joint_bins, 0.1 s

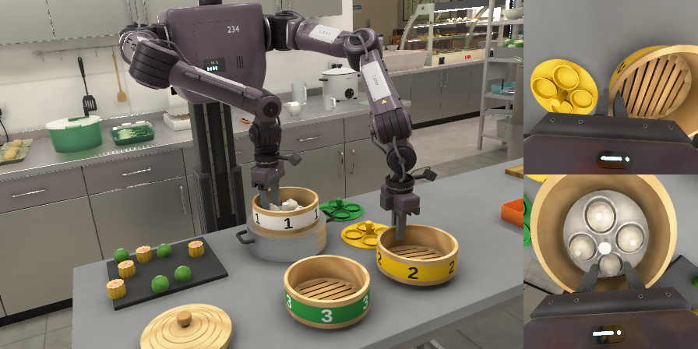R joints 85 6 -116 97 -64 -9 -39, 362 17 110, 0 0 -100, 64 -77 0, 48. L joints 80 24 -125 50 -53 16 25, 585 271 53, -1 0 -100, 98 -18 -1, 7. Torso joints 879. Base. Camera 1375 -390 584, -88 34 -33, 38 92 -8

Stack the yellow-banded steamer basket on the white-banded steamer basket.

134 133 133 137 123 131 132 111 137 137 131 145 123 123 129 0 128 128 128 128
